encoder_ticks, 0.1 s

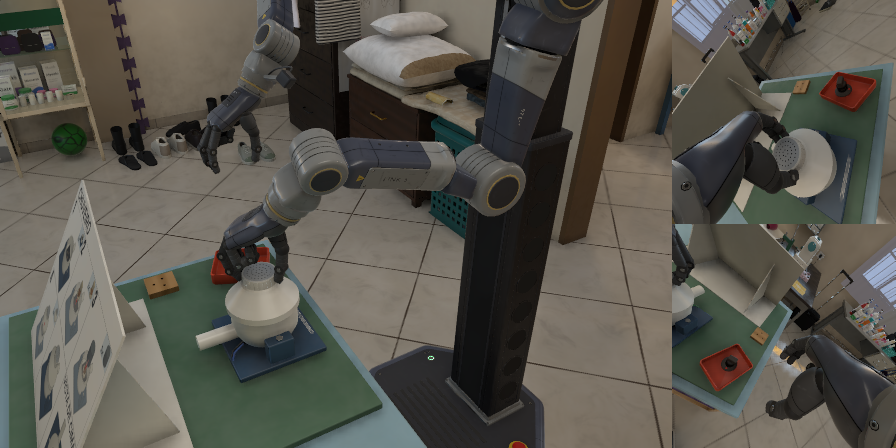R joints 58 89 -125 119 26 -53 92, 432 -209 215, 1 0 -100, 100 0 1, 68, tips 15 5 124, 24 88 126, 7 88 126, -10 40 66, -22 39 59. L joints -18 17 14 89 19 -76 -40, 501 80 151, 0 1 -100, -72 69 1, 48, tips 14 -16 124, 23 -79 125, 6 -79 125, -10 -43 56, -22 -42 51. Torso joints 737. Base. Camera 716 772 666, -39 -76 -52, -88 47 -3
2707,3064,625,3401,2343,1450,3093,68,15,5,124,24,88,126,7,88,126,-10,40,66,-22,39,59,1842,2237,2208,3056,2265,1184,1589,48,14,-16,124,23,-79,125,6,-79,125,-10,-43,56,-22,-42,51,737,0,0,2048

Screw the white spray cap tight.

2708,3065,625,3402,2343,1449,3093,69,15,6,124,24,88,126,7,88,126,-10,41,65,-21,39,59,1922,2332,2184,2931,2383,1033,1271,33,18,-50,115,22,-59,122,6,-61,120,-11,-42,56,-21,-41,51,737,0,0,2048
